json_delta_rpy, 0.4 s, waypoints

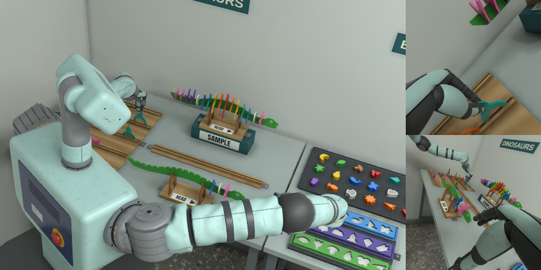R 500 -235 172, -32 32 -89, 41 89 17, 81, tips 13 -10 103, 18 89 104, 3 90 105. L 565 494 75, 0 0 -100, -91 -43 0, 0, tips 13 -32 105, 14 -44 106, 6 -37 57. Base. Camera -416 -812 1354, 54 53 -65, 74 -67 7

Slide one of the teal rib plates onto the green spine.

{"right": {"position": {"x": -0.1, "y": -0.1, "z": 0.0}, "thumb": {"thumb_x": 0.0, "thumb_y": 0.1, "thumb_z": 0.0}, "index": {"index_x": 0.0, "index_y": -0.1, "index_z": 0.0}}, "left": {"position": {"x": -20.8, "y": -125.9, "z": 74.0}, "rotation": {"roll": -0.2, "pitch": 0.2, "yaw": -24.9}, "thumb": {"thumb_x": 0.9, "thumb_y": -8.4, "thumb_z": -2.5}, "index": {"index_x": 1.8, "index_y": 8.2, "index_z": -3.2}, "middle": {"middle_x": 0.0, "middle_y": 0.0, "middle_z": 0.5}}, "base": {"forward": -0.1, "left": -0.1, "turn_left": 0.0}}
